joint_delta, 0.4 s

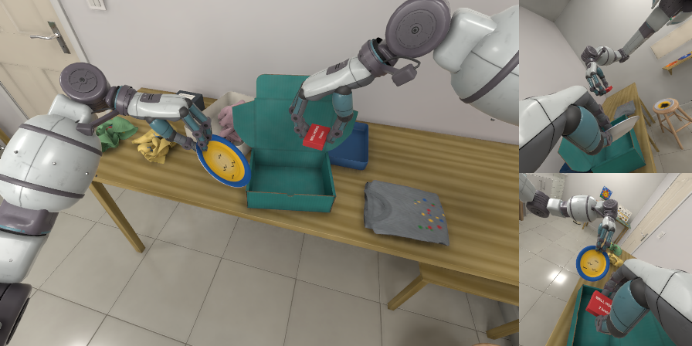R joints 101 61 -69 116 93 -65 -8, 644 -172 1099, 1 -1 -100, 48 88 0, 40, tips 21 26 153, 30 86 154, 6 86 154. L joints 63 31 -21 96 104 -85 -54, 685 99 1050, -3 -50 -86, 6 86 -51, 0, tips 22 -46 152, 30 -64 154, 6 -64 154. Torso joints 473. Base. Head -5 46. Camera 200 -7 1436, 70 -6 -72, -8 -100 0

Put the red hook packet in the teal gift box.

R500500500501500500501485t500509499i500494499m500496499 L523439455475449533511500t501493498i500505498m499502499 E501500
